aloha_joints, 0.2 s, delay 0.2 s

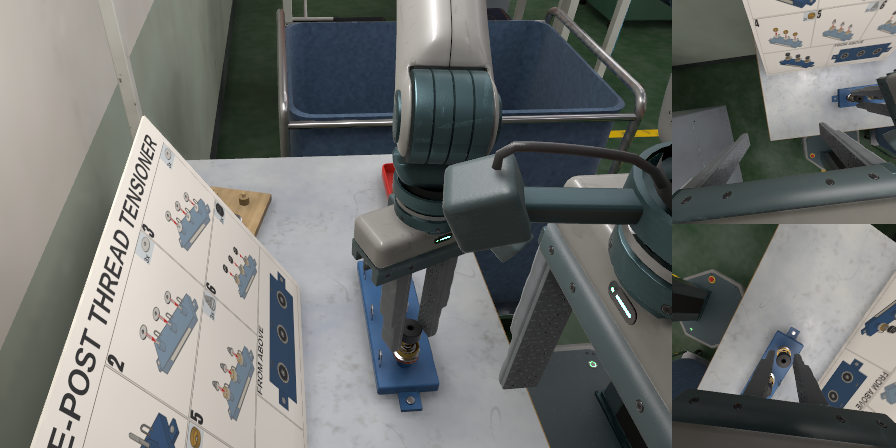R joints 114 -10 -120 87 -60 60 152, 525 163 77, -1 1 -100, 93 36 0, 35. L joints -26 127 30 111 120 -77 36, 505 403 245, 0 0 -100, 0 -100 0, 128. Torso joints 669. Base. Camera 656 531 555, -9 -75 -66, -99 10 2
[-0.457, 2.214, 0.524, 1.944, 2.098, -1.350, 0.626, 1.00, 1.996, -0.181, -2.093, 1.521, -1.046, 1.042, 2.649, 0.27, 0.669, 0.000, 0.000, 0.000]

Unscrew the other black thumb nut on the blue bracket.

[-0.457, 2.214, 0.524, 1.944, 2.098, -1.350, 0.626, 1.00, 1.932, -0.153, -2.012, 1.511, -1.137, 1.129, 2.079, 0.00, 0.669, 0.000, 0.000, 0.000]
